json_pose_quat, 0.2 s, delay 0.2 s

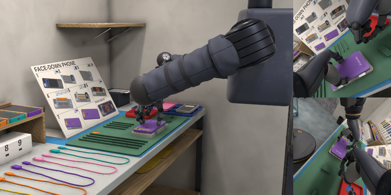R 437 -322 918, 0 0 -100, 14 99 0, 0, tips 17 40 106, 19 51 107, 7 44 69, -10 41 61, -22 40 55. L 437 -185 896, 0 0 -100, -99 14 0, 53, tips 15 -12 124, 23 -81 126, 6 -81 126, -10 -40 66, -21 -39 60. Base. Camera 54 1215 1291, 27 -94 -20, -96 -27 0
{"right": {"position": [0.437, -0.322, 0.918], "rotation": [0.000, 0.070, 0.998, 0.002], "gripper": 0.000, "thumb": [0.017, 0.040, 0.106], "index": [0.019, 0.051, 0.107], "middle": [0.007, 0.044, 0.069], "ring": [-0.010, 0.041, 0.061], "little": [-0.022, 0.040, 0.055]}, "left": {"position": [0.437, -0.185, 0.896], "rotation": [0.001, -0.656, 0.755, -0.002], "gripper": 0.053, "thumb": [0.015, -0.012, 0.124], "index": [0.023, -0.081, 0.126], "middle": [0.006, -0.081, 0.126], "ring": [-0.010, -0.040, 0.066], "little": [-0.021, -0.039, 0.060]}, "base": [0.000, 0.000, 0.000]}

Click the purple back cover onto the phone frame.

{"right": {"position": [0.438, -0.322, 0.918], "thumb": [0.017, 0.041, 0.105], "index": [0.020, 0.050, 0.107], "ring": [-0.010, 0.041, 0.062], "little": [-0.021, 0.040, 0.055]}, "left": {"position": [0.437, -0.184, 0.889], "gripper": 0.054, "little": [-0.021, -0.039, 0.059]}}
